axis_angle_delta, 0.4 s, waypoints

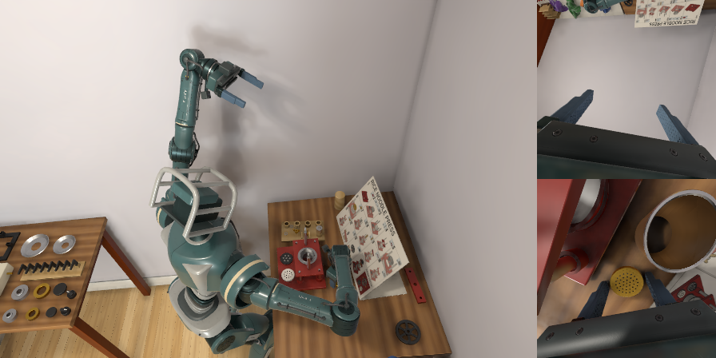R 401 -318 796, 0 0 -100, 100 9 0, 64. L 346 19 1596, 33 -86 -39, 91 40 -10, 110. Base. Camera -181 -744 2212, 39 55 -73, 74 -66 -10

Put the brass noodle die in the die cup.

right position: 0.0 0.0 0.1; gripper: 4.5
left position: 0.0 0.0 -0.1
base: 0.0 0.0 0.0
